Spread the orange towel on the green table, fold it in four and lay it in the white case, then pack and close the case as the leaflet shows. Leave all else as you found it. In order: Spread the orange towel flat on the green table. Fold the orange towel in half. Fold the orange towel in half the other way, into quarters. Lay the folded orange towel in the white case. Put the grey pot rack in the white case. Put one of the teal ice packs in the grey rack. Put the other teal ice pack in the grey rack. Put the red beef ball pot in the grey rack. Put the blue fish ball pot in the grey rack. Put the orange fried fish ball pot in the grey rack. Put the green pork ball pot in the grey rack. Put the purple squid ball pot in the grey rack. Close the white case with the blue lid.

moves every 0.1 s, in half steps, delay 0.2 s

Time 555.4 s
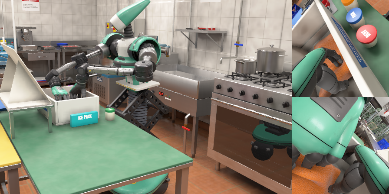C514 R391627650510596475559474424084t515497624i524599624m506593625r490541564l479539559e391576758 L409625671510596475559474424047t515482624i524419624m506421625r490460566l479461559e497571644

R492412515i501495501m500506500r500499501e467454523 L490416515i500507502
R488404519m500499501e468452524 L493406510i500507501
R485406522m501493501 L496408504e486464497
R489430518m501492501 L500430497
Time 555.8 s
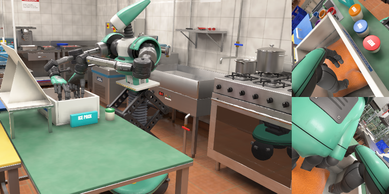C514 R389611652510596475560474424087t515498624i524596625m506605624r490540566l478539560e385569762 L407610673510596475559474424042t515481624i524423625m507426625r490460566l479461559e494567643

R492460515501500499500m501494501 L506460492
R487482533503500500500m500497501 L518480470504498502500
R474486557504500502500 L532488443508498503500
R467488579507502502500 L544490424511498503500
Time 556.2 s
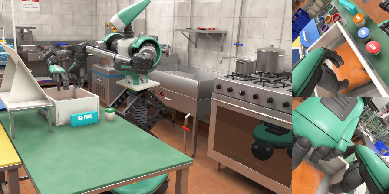C514 R387598657510596475559474424083t515498624i524596625m507596625r490540566l478539560e381562766 L408597672510596476559475424040t515481624i524426625m507426625r490460566l479461559e493562642

R463490592507502502500e460490583 L550490413511500503500
R460492598507502502500e464488588 L553490407511500503500
R458494599508500503500e473490585 L554492406511500503500
R458492599508500503500e480492584 L554492406511498503500
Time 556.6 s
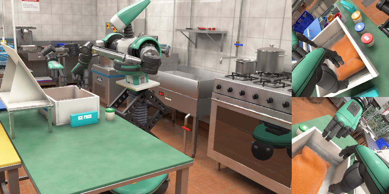C514 R380596674508597479559478422082t515498624i524596625m506595625r490540566l478539560e373561781 L417595656507598483561482422040t515481624i524426625m507426625r490460566l479461559e505561642

R460490598507502502500e486492582 L554492406511498506500
R460496598508502500500e491494579 L553492407511500506500
R460502598510502502500e496496578 L553492410511500503500
R458512596508500503500e500500576 L547492418510500502500
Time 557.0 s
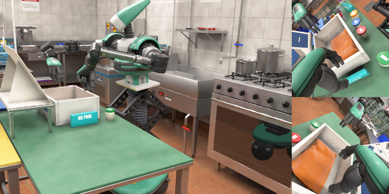C514 R371594694506598483558483420082t515498624i524596625m506595625r490540566l478539560e368559799 L428593636503600492562492422040t515481624i524426625m507426625r490460566l479461559e516560643

R457522595507500502500e504504572 L539494431508500503500
R458530593507502502500e509508568 L527494450
R461536593507502502500e512506566 L517496471503500500500
R463540592507502502500 L508498488
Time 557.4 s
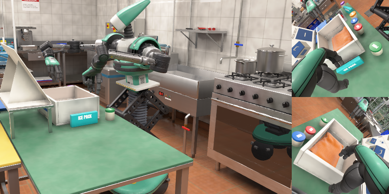C514 R362598715504599489557488419082t515498624i524596625m506595625r490540566l478539560e368559816 L437592620500600499562500421040t515481624i524426625m507426625r490460566l479461559e517559643

R463540589507502502500 L503500497
R461540588508502503500
R463540589510502502500
R463540589507502502500
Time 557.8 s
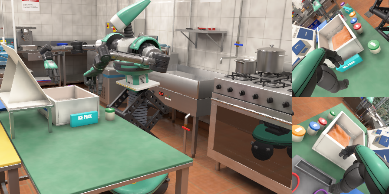C514 R354606734502600493556493417082t515498624i524596625m506595625r490540566l478539560e371560830 L439592618500600500562500421040t515481624i524426625m507426625r490460566l479461559e517559643

R464540588507502502500
R469546572e514502530
R477550551504500502500e509500519
R488542528504500502500
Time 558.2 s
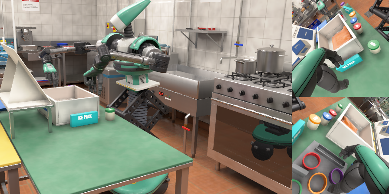C514 R346615753501600498555498416082t515498624i524596625m506595625r490540566l478539560e376562840 L439592618500600500562500421040t515481624i524426625m507426625r490460566l479461559e517559643

R495530510
hold
R501504499
hold
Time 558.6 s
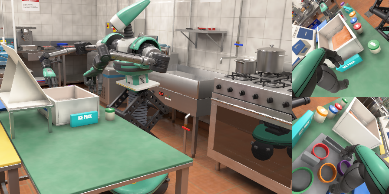C514 R344623758500600500555500416082t515498624i524596625m506595625r490540566l478539560e377563842 L439592618500600500562500421040t515481624i524426625m507426625r490460566l479461559e517559643

hold
R504510504500502500500t500504500i500496500m500497500
R507522507500504500500t500506500i500494500m500495500
R507536507t500506500i500494500
R504542504t500506500i500494500m500495500
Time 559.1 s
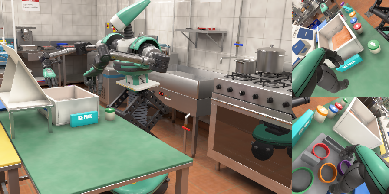C514 R344624758500600500554500416081t515499624i524595625m506595625r490540566l478539560e377563843 L439592618500600500562500421040t515481624i524426625m507426625r490460566l479461559e517559643

R503544503t500506500i500494500m500495500
R500542503t500505500i500494500m500495500
R500532500t500505500i500494500m500495500
R500522500t500505500i500494500m500495500
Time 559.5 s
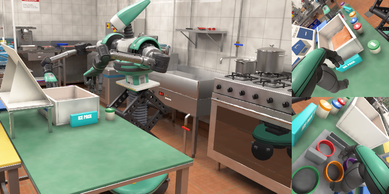C514 R345632759500600500553500415066t515507624i524586625m506588625r490540566l478539560e378565843 L439592618500600500562500421040t515481624i524426625m507426625r490460566l479461559e517559643

R500510500t499500500i500495500m500495500
Ri500500501m500495500
Rt500502500i500499500m500499500
Rt501512500i499496500m500498499r500500499l500500499
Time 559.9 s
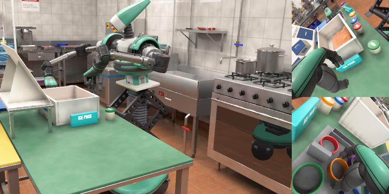C514 R345637759500600500553500415057t515510624i524581625m506583626r490540566l478539560e377567842 L439592618500600500562500421040t515481624i524426625m507426625r490460566l479461559e517559643

Rt501520498i499491499m500494498r500500497l501500497
Rt501524497i499489499m500490498
R501494499t501522497r500500497l501501497
R501482499t501523497i499487499m500488498r500500497l501501497
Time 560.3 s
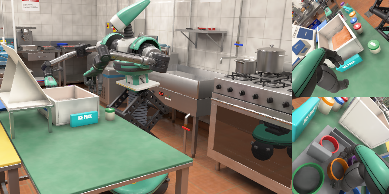C514 R345637760500600500553500415055t515511624i524581625m506582625r490540564l479539558e377567842 L439592618500600500562500421040t515481624i524426625m507426625r490460566l479461559e517559643

R500458500r500500497
R500430500r500500497l500500498
R500404500r500500497l500500498
R500390500e502464511
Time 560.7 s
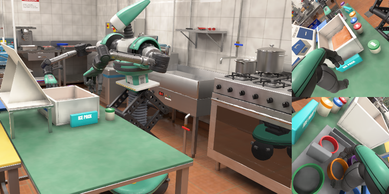C514 R345632759500600500553500415054t515511624i524580626m506581625r490540560l479540555e378566843 L439592618500600500562500421040t515481624i524426625m507426625r490460566l479461559e517559643

R505386490m500489498r500501498l500501498
R512390475
R523404454
R534422433501498501500t502523496r499501499l500501499
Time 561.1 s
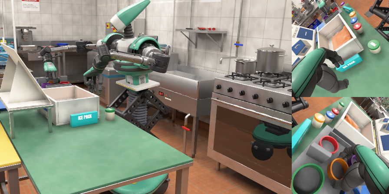C514 R345610758500600500553500415054t515511625i524580626m506581625r491541558l479540552e378560845 L439592618500600500562500421040t515481624i524426625m507426625r490460566l479461559e517559643

R546440417
R549450408500498503500e475484444
R549458406r500501499e477482440
R550460404499498501500e478482433
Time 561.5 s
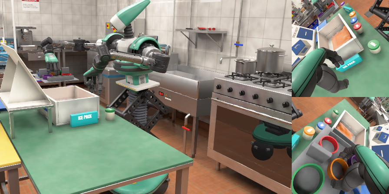C514 R353595744499600501554501416054t515512624i524580626m506581626r490542557l478541551e374557838 L439592618500600500562500421040t515481624i524426625m507426625r490460566l479461559e517559643

R552466406500496503500e480484426
R552472403e485486422
R552486400500498503500e489490418
R552496400e493490411
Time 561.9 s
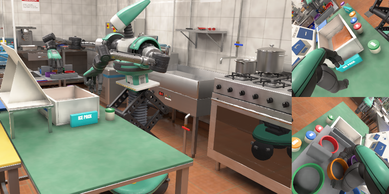C514 R363587723497600501556502417054t515512624i524580626m506581626r490542556l478542551e369553823 L439592618500600500562500421040t515481624i524426625m507426625r490460566l479461559e517559643

R553510402500498503500e499496411
R552516403e505498411
R552520403497498503500e510500411
R550524404497496503500e518502410
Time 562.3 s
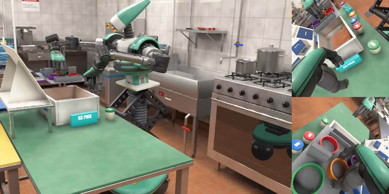C514 R374588702496600502557504418054t515512624i524580626m506581626r490542556l478542551e368551804 L439592618500600500562500421040t515481624i524426625m507426625r490460566l479461559e517559643

R549522408e523502410
R546520417500498503500
R533520439
R517520465
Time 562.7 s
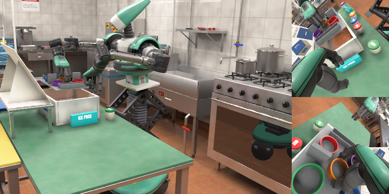C514 R385593682494600501558504419054t515512624i524580626m506581626r490542556l478542551e371551785 L439592618500600500562500421040t515481624i524426625m507426625r490460566l479461559e517559643

R505516487
R500508500t503523497i498488498r500501500
R500500503499500501500
hold
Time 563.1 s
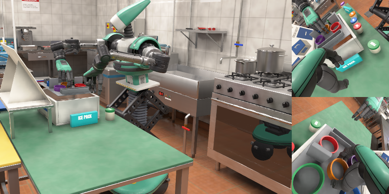C514 R388597675494600501559505419054t515512624i524580626m506581626r490542556l478542551e375553776 L439592618500600500562500421040t515481624i524426625m507426625r490460566l479461559e517559643

hold
R499498501499502501500
R497502503497504500500
R496502504497506500500
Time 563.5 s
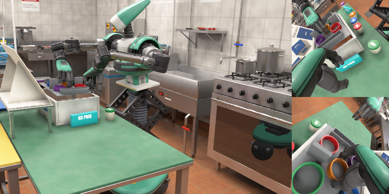C514 R388597675493600501559505419054t516511625i524580626m506581626r490543556l478542551e375553776 L439592618500600500562500421040t515481624i524426625m507426625r490460566l479461559e517559643

R497504503
R499506501500502500500
R500512500t500523496i499488498
R503514500
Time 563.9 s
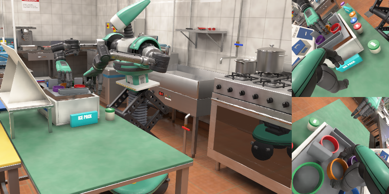C514 R388599676493600500556504417054t517511625i524580626m506581626r490543556l478542551e374554778 L439592618500600500562500421040t515481624i524426625m507426625r490460566l479461559e517559643

R503516500
R508510500
R511506500
R510510499
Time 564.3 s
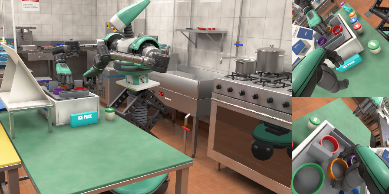C514 R388602675493600500556504417054t516511624i524580625m506581626r490543556l478542551e374556778 L439592618500600500562500421040t515481624i524426625m507426625r490460566l479461559e517559643

R504520499499500499500
R500530500499500496500e500514500
R497540503499500493500e500520503
R496552504500500492500e501530501
